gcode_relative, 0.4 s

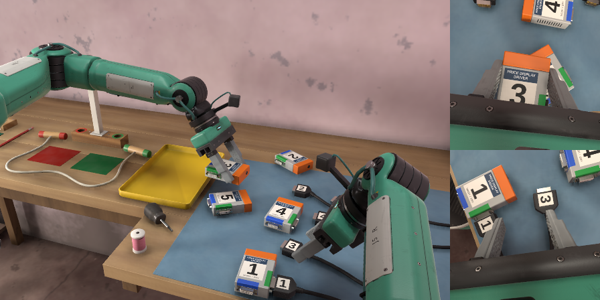R 629 -13 64, -32 47 -82, 82 57 1, 57. L 611 264 75, 37 -45 -81, -78 -63 -1, 60. Camera 270 -464 544, 35 81 -46, 92 -40 0

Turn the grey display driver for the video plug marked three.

T2 G91 G1 X-26.4 Y-31.0 Z1.2 A-0.1 B0.3 C16.4 S48.0
